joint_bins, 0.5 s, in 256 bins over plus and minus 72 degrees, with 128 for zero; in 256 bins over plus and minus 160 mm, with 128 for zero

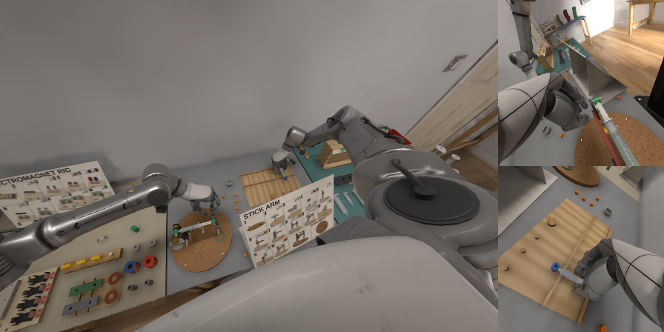R joints 58 50 -125 44 -10 47 63, 580 -450 39, -13 -26 -96, 14 95 -28, 23, tips 15 31 134, 25 70 136, 7 70 135, -11 43 71. L joints 50 42 -72 120 80 -56 -15, 417 7 212, -21 3 -98, 13 99 0, 11, tips 16 -37 134, 25 -64 136, 7 -64 135, -11 -65 131. Torso joints 915. Base. Head -24 52. Camera 125 -32 826, 56 -25 -79, -41 -91 0

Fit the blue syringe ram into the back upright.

125 125 128 122 130 130 126 56 128 128 128 128 128 128 128 128 128 128 128 128 128 128 128 128 128 128 128 26 128 128 128 128 128 128 128 128 128 128 128 128 128 128 128 128 128 128
